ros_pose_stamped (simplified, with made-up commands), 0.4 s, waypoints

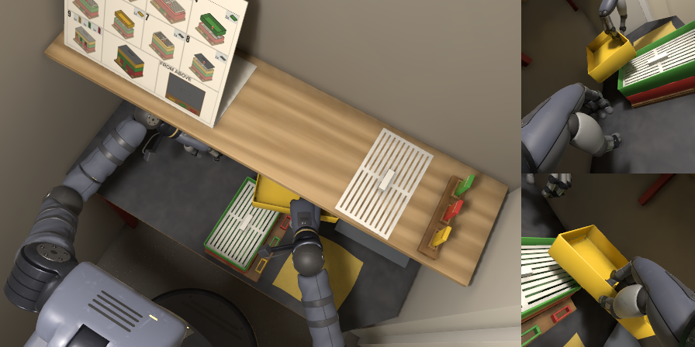R 517 -107 887, 26 9 -96, 82 51 27, 0, tips 17 42 124, 23 55 126, 3 52 124, -12 49 122, -28 51 109. L 536 194 883, 6 -16 -98, -34 92 -17, 34, tips 15 -22 125, 21 -71 125, 4 -71 125, -12 -72 121, -27 -73 110. Base. Camera 160 -166 2115, 31 16 -94, 51 -86 3
right_pose: {position: {x: 0.5171, y: -0.1068, z: 0.8873}, orientation: {x: 0.483, y: 0.864, z: 0.103, w: 0.095}}
right_gripper: {position: 0.0000}
right_thumb: {thumb_x: 0.0166, thumb_y: 0.0415, thumb_z: 0.1238}
right_index: {index_x: 0.0233, index_y: 0.0547, index_z: 0.1256}
right_middle: {middle_x: 0.0027, middle_y: 0.0515, middle_z: 0.1244}
right_ring: {ring_x: -0.0123, ring_y: 0.0492, ring_z: 0.1220}
right_little: {little_x: -0.0278, little_y: 0.0507, little_z: 0.1088}
left_pose: {position: {x: 0.5358, y: 0.1940, z: 0.8826}, orientation: {x: -0.175, y: 0.981, z: -0.086, w: 0.015}}
left_gripper: {position: 0.0338}
left_thumb: {thumb_x: 0.0152, thumb_y: -0.0224, thumb_z: 0.1246}
left_index: {index_x: 0.0209, index_y: -0.0713, index_z: 0.1251}
left_middle: {middle_x: 0.0038, middle_y: -0.0711, middle_z: 0.1255}
left_ring: {ring_x: -0.0121, ring_y: -0.0720, ring_z: 0.1214}
left_little: {little_x: -0.0273, little_y: -0.0735, little_z: 0.1096}
base: {forward: 0.0000, left: 0.0000, turn_left: 0.000}

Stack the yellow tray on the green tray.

right_pose: {position: {x: 0.4941, y: -0.1099, z: 0.8923}, orientation: {x: 0.381, y: 0.914, z: 0.114, w: 0.083}}
right_thumb: {thumb_x: 0.0143, thumb_y: 0.0674, thumb_z: 0.1109}
right_index: {index_x: 0.0200, index_y: 0.0380, index_z: 0.1177}
right_middle: {middle_x: 0.0044, middle_y: 0.0441, middle_z: 0.1206}
right_ring: {ring_x: -0.0119, ring_y: 0.0443, ring_z: 0.1197}
right_little: {little_x: -0.0277, little_y: 0.0511, little_z: 0.1087}
left_pose: {position: {x: 0.5357, y: 0.1942, z: 0.8829}, orientation: {x: -0.175, y: 0.981, z: -0.086, w: 0.015}}
left_gripper: {position: 0.0340}
left_thumb: {thumb_x: 0.0153, thumb_y: -0.0222, thumb_z: 0.1246}
left_index: {index_x: 0.0209, index_y: -0.0714, index_z: 0.1251}
left_middle: {middle_x: 0.0038, middle_y: -0.0712, middle_z: 0.1254}
left_ring: {ring_x: -0.0121, ring_y: -0.0720, ring_z: 0.1213}
left_little: {little_x: -0.0273, little_y: -0.0737, little_z: 0.1096}
